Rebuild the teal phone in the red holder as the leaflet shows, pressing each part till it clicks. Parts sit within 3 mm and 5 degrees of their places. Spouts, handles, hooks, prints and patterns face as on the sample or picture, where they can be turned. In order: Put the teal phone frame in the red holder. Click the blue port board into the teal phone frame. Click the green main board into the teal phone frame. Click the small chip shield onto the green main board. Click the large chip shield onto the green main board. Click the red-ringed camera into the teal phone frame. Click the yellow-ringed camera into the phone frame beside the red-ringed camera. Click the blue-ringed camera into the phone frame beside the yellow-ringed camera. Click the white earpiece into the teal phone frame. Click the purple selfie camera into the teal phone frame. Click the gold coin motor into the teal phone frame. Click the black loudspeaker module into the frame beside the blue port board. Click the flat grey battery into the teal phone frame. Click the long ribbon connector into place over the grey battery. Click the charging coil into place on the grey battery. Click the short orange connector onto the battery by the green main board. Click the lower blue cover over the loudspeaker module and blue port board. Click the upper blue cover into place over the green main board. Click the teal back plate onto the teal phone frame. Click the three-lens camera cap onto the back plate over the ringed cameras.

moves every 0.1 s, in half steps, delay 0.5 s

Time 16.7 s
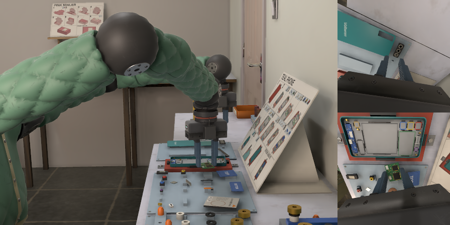C510 R524601596500600500598500518035e474506484 L542593671501600495599500515028e435551741

R504496508500506500500
R500496500501502498500
hold
hold
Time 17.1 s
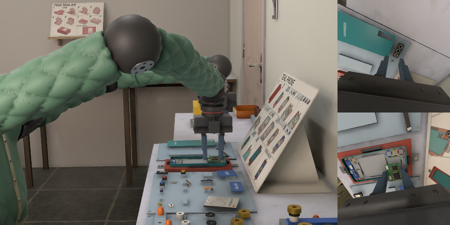C510 R530600609500600500600500500035e476507499 L542594671501600495599500515028e436551741

R497502500
R497508500
R498512499
R498512499
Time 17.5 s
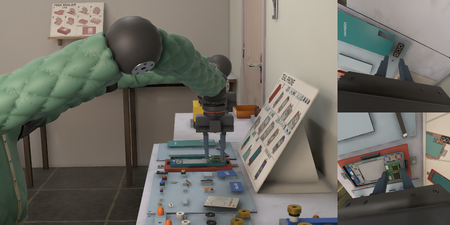C510 R531600611500600500600500496035e476508502 L542593670501600495599500515028e436551741

hold
R498500499500500500504
hold
hold
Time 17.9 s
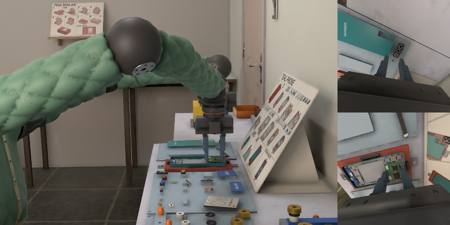C510 R531602612500600500600500496035e476508502 L542593671501600495599500515028e435551741

hold
hold
hold
R497492498
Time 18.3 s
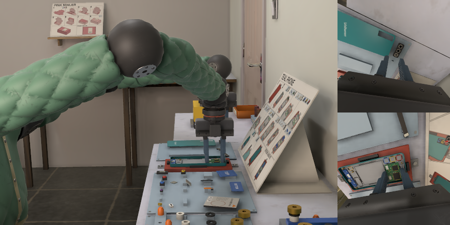C510 R531604612500600500600500496035e477509503 L542593670501600495599500515028e435551741

R497488498500500500461
hold
R497494500
hold
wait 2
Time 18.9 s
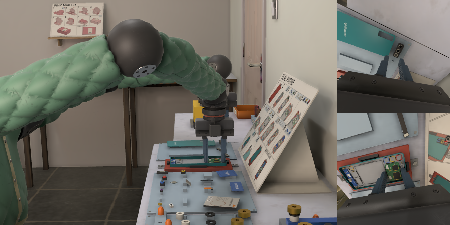C510 R531603611500600500600500496039e477509503 L542593670501600495599500515028e435551741

hold
hold
R498502499
R498508499
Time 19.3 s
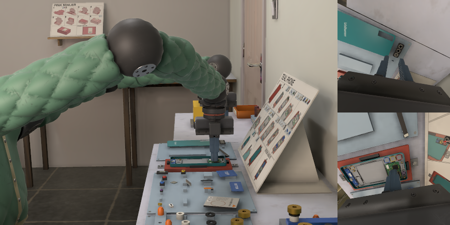C510 R531602612500600500600500496000e477509503 L542593670501600495599500515028e435551741

R497514498
R497520498
R497522498
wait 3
R497528498
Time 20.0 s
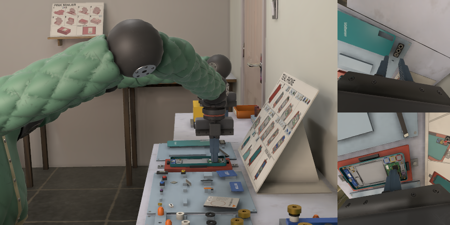C510 R531603612500600500600500496000e477510503 L542593670501600495599500515028e436551741

R497534498
R497538498
R498540499
hold
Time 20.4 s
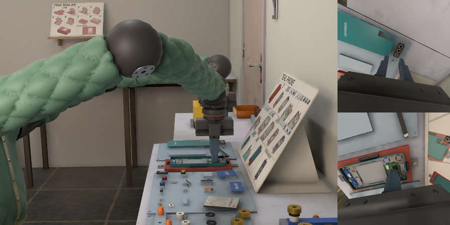C510 R531603612500600500600500496000e477510503 L542593670501600495599500515028e436551741

hold
R497514498
R495488494499498502520
R483476479500488500500
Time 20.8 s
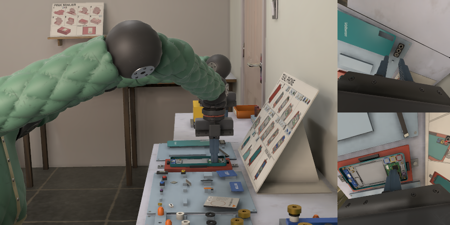C510 R531603612501600501600499496000e477510503 L541593670501600495599500515028e436551740

R467466461501478498500e493480464
R455468444501472498500
R450478441500466500500
R451490439500464500500
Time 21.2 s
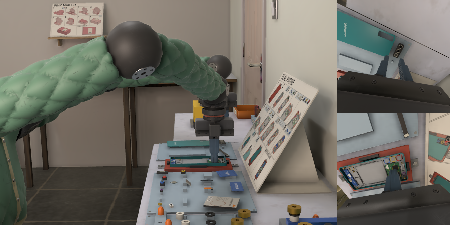C510 R531603612500600500600500496000e477511503 L542594671500600495599500515028e436551740

R453496440500464500500
R453498443499466502500
R451498442499466502500e493504447
R450498441500466500500
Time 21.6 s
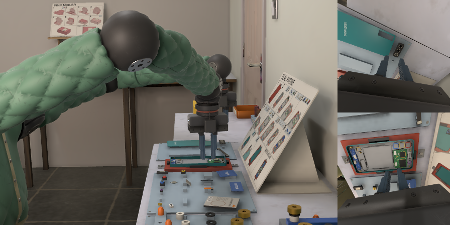C510 R524598603500600501599500514020e475505493 L541593670501600495599500515028e436551741

R451500439500466500500
R456504443499468502500
R461504449499470502500
R470504464500478500500
